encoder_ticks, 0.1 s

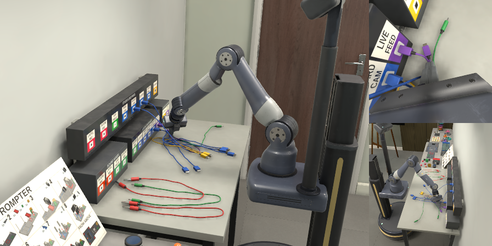R joints 15 47 85 -53 31 86, 589 -232 20, 31 -51 -80, -85 -53 0, 0. Torso joints 422. Base. Camera 92 1609 758, 21 -92 -34, -97 -24 3
2214,2581,3018,1444,2400,3031,0,422,0,0,2048

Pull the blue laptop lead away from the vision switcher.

2228,2541,3058,1448,2391,3012,0,422,0,0,2048
